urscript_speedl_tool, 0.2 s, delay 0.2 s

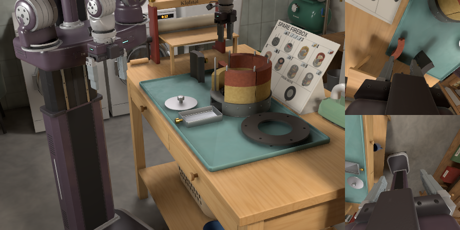R -211 488 1234, 0 100 0, -72 0 -69, 94. L 216 593 1961, 0 100 -2, -78 -1 -63, 46. Base. Camera 792, -2 45 90, 100 4 0

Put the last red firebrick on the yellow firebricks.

speedl(in_tool([0.000, 0.000, 0.000, 0.00, 0.00, 0.00]), a=5) # right
rq_move(0) # right
speedl(in_tool([-0.031, -0.006, 0.183, 0.00, -0.05, 0.44]), a=5) # left
rq_move(131) # left
set_base([0.000, 0.000, 0.00])
